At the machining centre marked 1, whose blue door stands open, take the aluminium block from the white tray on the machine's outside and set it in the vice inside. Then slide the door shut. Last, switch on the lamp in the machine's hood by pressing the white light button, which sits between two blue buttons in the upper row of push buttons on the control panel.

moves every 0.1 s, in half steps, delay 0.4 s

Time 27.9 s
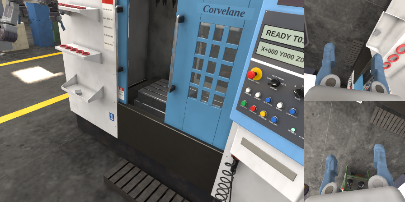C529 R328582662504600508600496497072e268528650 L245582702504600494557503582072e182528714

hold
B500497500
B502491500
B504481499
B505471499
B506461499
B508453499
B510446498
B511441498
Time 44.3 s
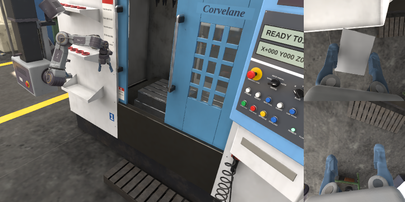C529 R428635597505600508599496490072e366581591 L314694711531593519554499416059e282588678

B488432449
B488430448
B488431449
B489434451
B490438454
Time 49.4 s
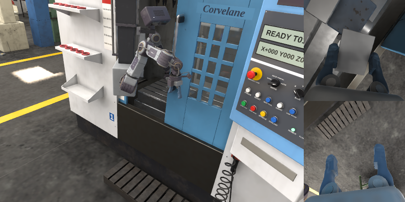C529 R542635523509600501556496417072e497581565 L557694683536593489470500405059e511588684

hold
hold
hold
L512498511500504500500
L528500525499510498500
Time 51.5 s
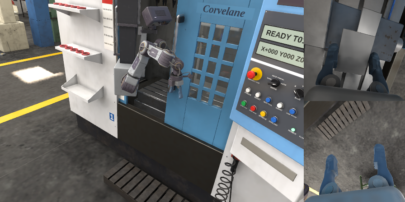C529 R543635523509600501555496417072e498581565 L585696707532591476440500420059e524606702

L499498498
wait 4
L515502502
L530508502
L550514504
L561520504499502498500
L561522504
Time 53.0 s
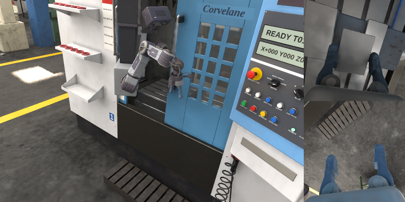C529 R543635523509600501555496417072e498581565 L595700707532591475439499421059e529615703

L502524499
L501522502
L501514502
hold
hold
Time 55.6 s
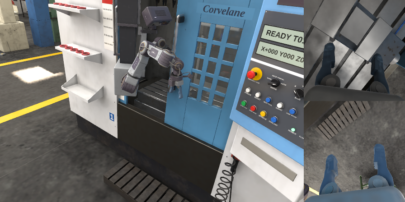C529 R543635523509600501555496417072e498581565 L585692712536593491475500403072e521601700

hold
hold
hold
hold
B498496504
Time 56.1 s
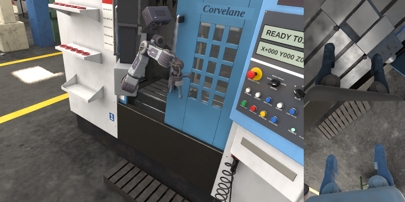C529 R543635523509600501555496417072e498581565 L580688713534594496491500400072e517596698

B494490512
B490482521
B486475529
B482468537
B479461545
B476455552
B474449558
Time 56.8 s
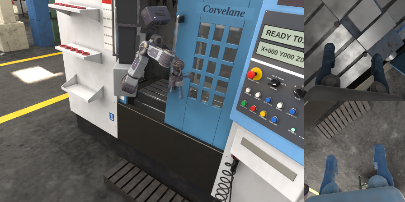C529 R543635522509600502558496418072e497581563 L575688713534594498494500400072e513596696

B472444564
B471440568
B469438571
B468436573
B467435575
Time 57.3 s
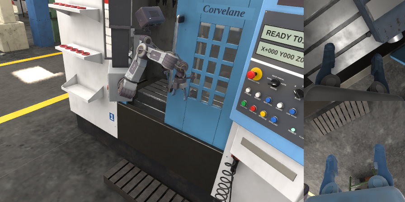C529 R547635516508600503570496429072e495581548 L546688709534594503510500401072e488596682

B467434576
B468434575
B469436573
B470439570
B471442566
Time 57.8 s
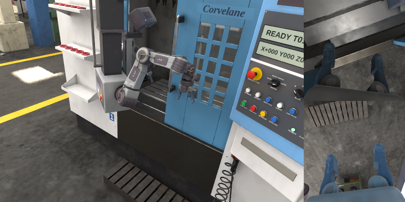C529 R556635508507600505586496450072e497581526 L505688694532594512536500407072e456596653

B472446562
B475451556
B478457550
B481463543
B484470535
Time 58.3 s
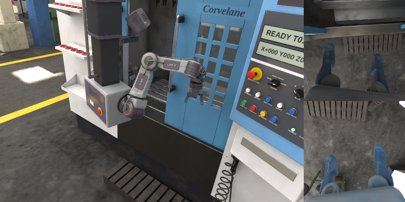C529 R566635502506600507596496474072e505581504 L469688669528594520559500419072e432596617

B487478526
B491485518
B495492510
hold
hold
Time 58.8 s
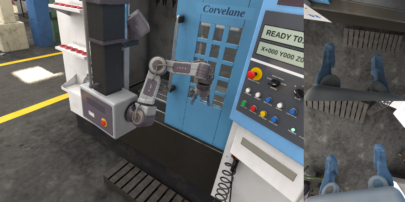C529 R574635500505600508599496491072e513581492 L449688647524594524572500430072e422596590

hold
hold
L500500500500500500476
L495492508505498497500
L491484515510498494500
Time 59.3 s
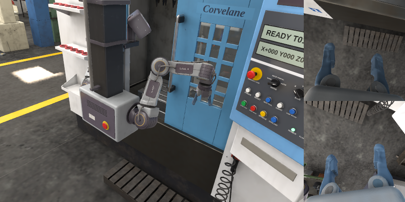C529 R575635500504600508600496494072e515581489 L445688643523594525574500433072e420596584

L482472528516494488500
L475460539523492483500
L467450549528490480500
L463444554531490478500
L462442557533490477500
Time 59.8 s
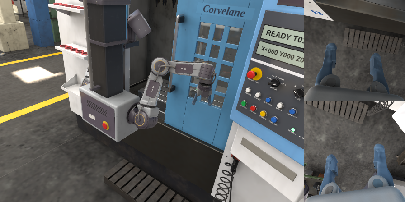C529 R575635500504600508600496494072e514581489 L444687645525592529575500434062e419595584

L461440558535490476500
L461440558536490475500
L461440558536488475500
L461440558535488476500
L461440558535488476500e462512500
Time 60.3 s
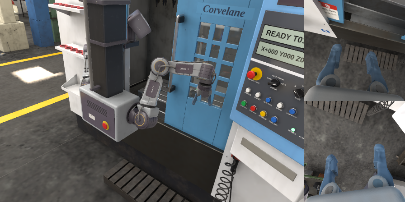C529 R575635500504600508600496494072e515581489 L437675656536579549579502439048e409593582

L461440555533490477500e480512506
L462444552532490480500e494512509
L467450545529490482500e495512510
L474458538525492484500e495512510
L481468526518494487500e498510508
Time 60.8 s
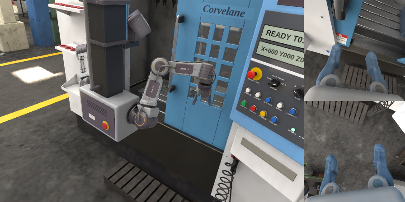C529 R575635500504600508600496494072e515581489 L429662668543556570585502447048e398595581

L486480518512496490500e503508508
L492488510
L498496504503500498500
hold
hold
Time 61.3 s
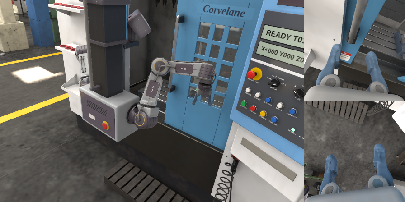C529 R575635500504600508600496494072e515581489 L422652677545537582588500452048e396598583

hold
L509500514
L516500530
L530500555
L536498569
L540498572
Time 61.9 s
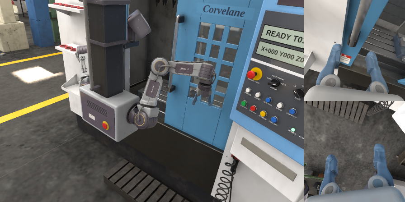C529 R575635500504600508600496494072e515581489 L422651678545534583588500452048e397598583

L537498566
L532500558
L527500551
L522500543
L517500532
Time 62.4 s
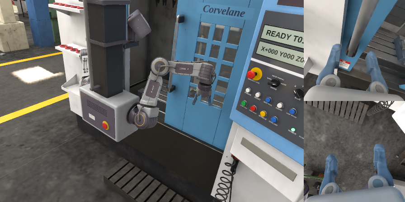C529 R575635500504600508600496494072e514581489 L428651689545534582588500452048e401605590

L512500519
hold
hold
L500500500500500500460
L500500500500500500460
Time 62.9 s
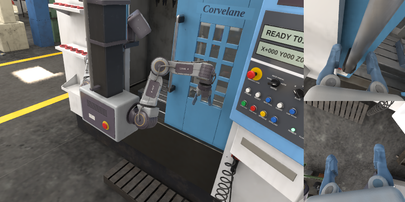C529 R575635500504600508600496494072e514581489 L433651700545534582588500452048e406615597

L500500500500500500460
hold
L500500500500500500460
L500500500500500500465
hold
hold
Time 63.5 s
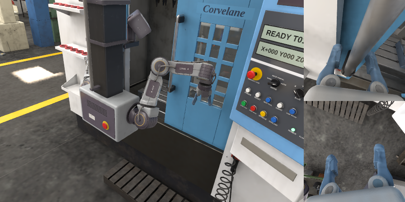C529 R575635500504600508600496494072e515581489 L434651701545534583588500452043e407616597

hold
hold
hold
hold
hold
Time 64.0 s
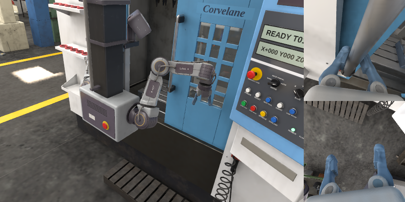C529 R575635500504600508600496494072e515581489 L434651701545534582588500452015e407616597

hold
L509500492
L523500483
L544500465
L569500447
L595500426
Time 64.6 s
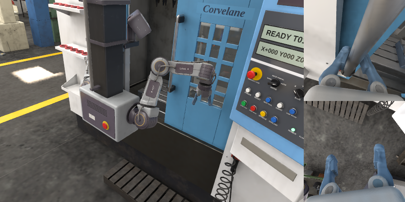C529 R575635500504600508600496494072e515581489 L434651701545534582588500452015e407616597

L611500414
L618500409
L620500408
L619500411
L619500411
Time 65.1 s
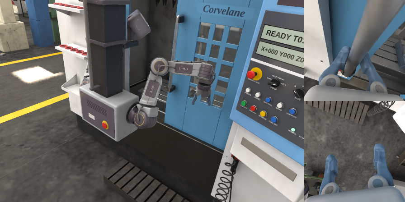C529 R575635501504600508600496494072e514581489 L441651695543534584589501454015e410608594

L621500410
L620500408
L621500407
L621500407
L621500407
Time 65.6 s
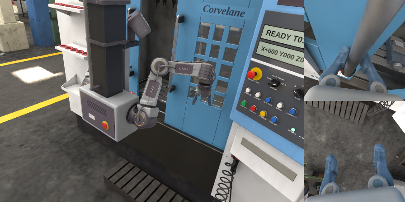C529 R575635500504600508600496494072e514581489 L463651678543534584589501454015e422597585

L621500407
L621500407
L621500407
L617500412
L610500416
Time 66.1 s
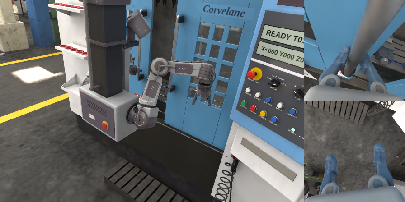C529 R575635500504600508600496494072e514581489 L486651661543534584589501454015e435593577

L597500425499504498500
L583500436
L567500449e526514486
L554500459e515512498
L546500464e512512500
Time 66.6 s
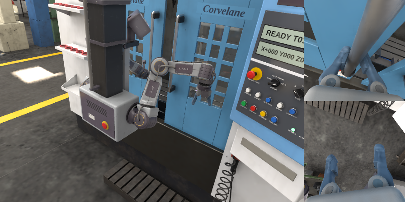C529 R575635500504600508600496494072e514581489 L508651645543534584589501454015e449594567

L544500468e514510496
L540500470e513510494
L537500472e511508498
L528500477
hold
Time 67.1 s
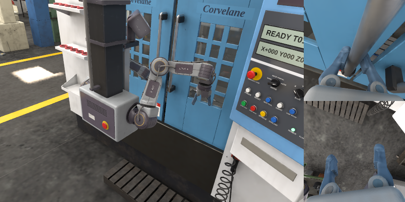C529 R575635500504600508600496494072e515581489 L520651635543534584589501454015e455598564

hold
hold
R514496491501500494460 L511500491499504498540
R524492482504500488460 L507500496499504498540
R542484469506502480460 L503500498499504498540
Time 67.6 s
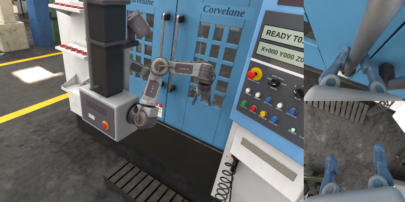C529 R575635500504600508600496494072e514581489 L524651632543534584589501454015e457599564

R553480457508502471460 L497500502499502498540
R565474450511502465460 L493500504500500500540
R571472444512502459460 L496500500500500500536
R575466439513502457460 L494500490
R574462437513502457465 L488500477
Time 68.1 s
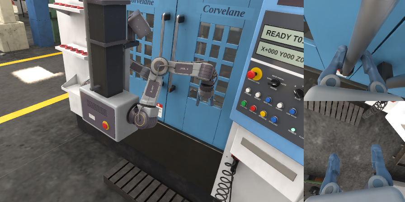C529 R579633496512599511599489493058e514581489 L525651632545534583588500452031e457599564

R574456434513502457500e516498476 L476500458
R572454434513502457500e518498472 L469500444
R571450432513504457500e523498469 L462500432e480470472
R568448431515504455500e526498467 L461500427e477472482
R567442430515504455500e534502467 L465500432e480476487
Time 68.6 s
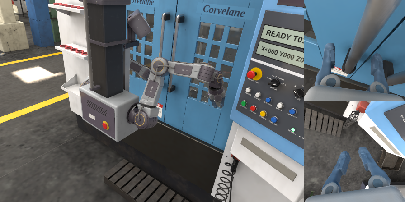C529 R595626484540589519592461490013e515580487 L522651630545534583588500452071e455597563

R564442429515502455500e536504463 L469500444e485482483
R560438427513502457500e532504454 L478500457e492488484
R558438423513502457500e534506448 L484500470
R554438424513502457500e530508443 L492500484
R551444423514504458500e526510439
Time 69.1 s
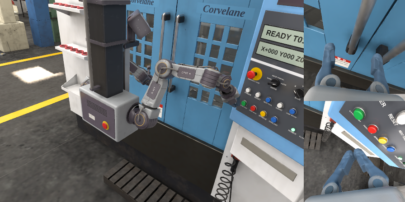C529 R610615469567570526574436483000e521580480 L514651615545534583588500452071e451591559

R544452430512504462500e524512445
R537462439509502469500e527514452
R528474454507502477500e526514467
R520484468507502484500e521512477 L500500500
R512494481
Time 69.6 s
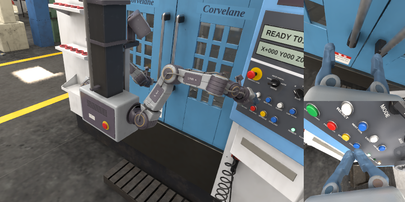C529 R622602453585543531551418475000e528581468 L512651610545534583588500452071e450589556

hold
hold
hold
R513504506
R529510512e525514506
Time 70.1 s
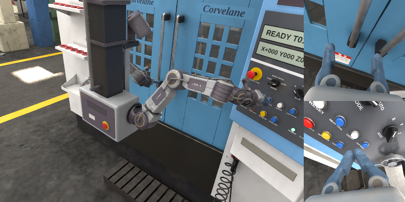C529 R627598445590530531539413470000e533584461 L512651610545534583588500452071e450589556

R549520519e542526507
R563526522e550532504
R564526523
R556520522
R541514517
R530508514
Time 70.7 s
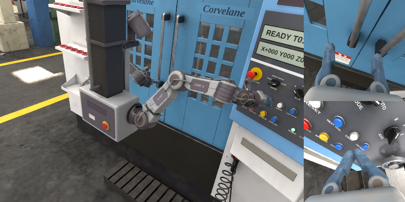C529 R631599446590530531539413470000e536586461 L512651610545534583588500452071e450590556

R525504513
R523500514
R522500512
R519500512
hold
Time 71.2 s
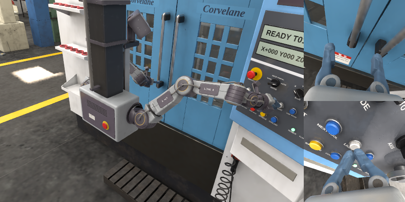C529 R642603450590530531539413470000e544592461 L512651610545534583588500452071e450589556

R510500505
R510500505
hold
hold
R500500500
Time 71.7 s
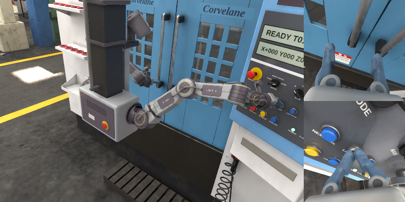C529 R646604452590530531539413470000e545594460 L511652610545534583588500452071e450589556

R487498491
R466496479
R445494469500500500540
R432490460500498500540
R428486458500498500540e466474498
R432484460500500500540
R442486468500500500540
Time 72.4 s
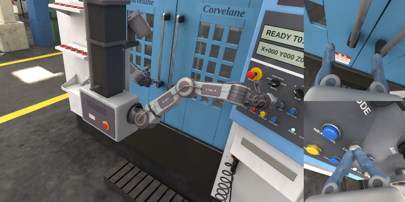C529 R644603451590529531539413470000e544592460 L512651610545534583588500452071e450589556

R458490474500500500540
R470494483498500501540
R484496489498500501538
R492498495
hold
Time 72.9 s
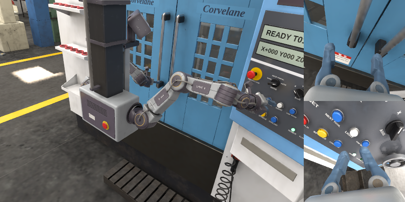C529 R629601443590529531538413470025e537586460 L512651610545534583588500452071e450589556

hold
hold
hold
hold
hold
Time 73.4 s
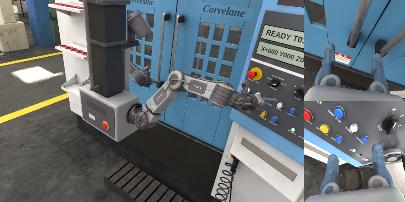C529 R626600440590530531539413471070e535585460 L512651610545534583588500452071e450589556

hold
hold
hold
hold
hold
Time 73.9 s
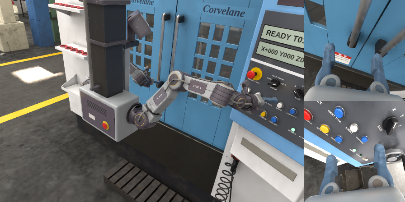C529 R626600440590530531539413471072e535585460 L512651610545534583588500452071e450589556

hold
hold
hold
hold
hold
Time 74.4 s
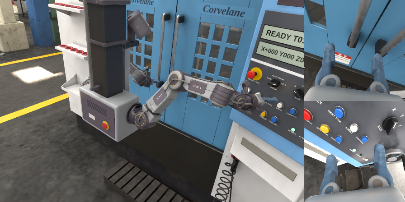C529 R626600440590530531539413471072e535585460 L512651610545534583588500452071e450589556

done
